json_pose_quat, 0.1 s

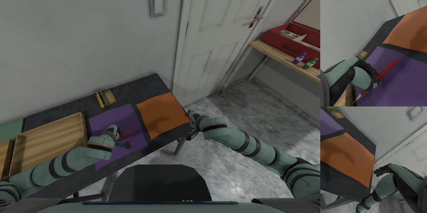R 369 -147 868, 5 1 -100, 99 15 5, 81, tips 13 -10 103, 18 89 104, 3 90 105. L 316 202 845, 5 -1 -100, -96 -29 -4, 7, tips 13 -29 104, 18 -49 105, 3 -49 105. Base. Head 0 50. Camera 118 0 1386, 56 0 -83, 0 -100 0
{"right": {"position": [0.369, -0.147, 0.868], "rotation": [0.016, 0.651, 0.759, 0.020], "gripper": 0.081, "thumb": [0.013, -0.010, 0.103], "index": [0.018, 0.089, 0.104], "middle": [0.003, 0.090, 0.105]}, "left": {"position": [0.316, 0.202, 0.845], "rotation": [0.010, -0.802, 0.597, -0.022], "gripper": 0.007, "thumb": [0.013, -0.029, 0.104], "index": [0.018, -0.049, 0.105], "middle": [0.003, -0.049, 0.105]}, "base": [0.000, 0.000, 0.000], "head": [-0.001, 0.874]}

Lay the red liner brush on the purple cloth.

{"right": {"middle": [0.003, 0.089, 0.105]}, "left": {"position": [0.290, 0.189, 0.838], "rotation": [0.007, -0.839, 0.544, -0.008], "gripper": 0.000, "thumb": [0.013, -0.039, 0.101], "index": [0.017, -0.042, 0.103], "middle": [0.003, -0.046, 0.103]}}
